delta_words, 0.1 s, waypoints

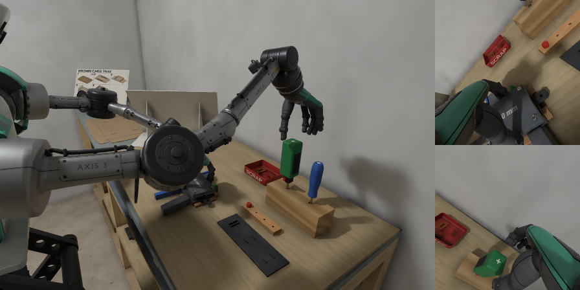R 215 243 647, 1 100 0, 84 -1 54, 74, tips 15 2 124, 21 91 125, 4 92 125, -12 92 122, -28 94 108. L -66 449 714, -13 99 8, -84 -7 -54, 76, tips 15 0 126, 24 -91 126, 7 -92 125, -10 -43 56, -22 -42 51. Base. Camera 508, 0 40 92, 100 0 0

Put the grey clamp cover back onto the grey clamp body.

R right 0 tipaway 0 open 1t500500500i500500500r500500500l500501500 L left 2 away 3 close 14t501472500i499517500m499515498r500500500l501501501 B500500500
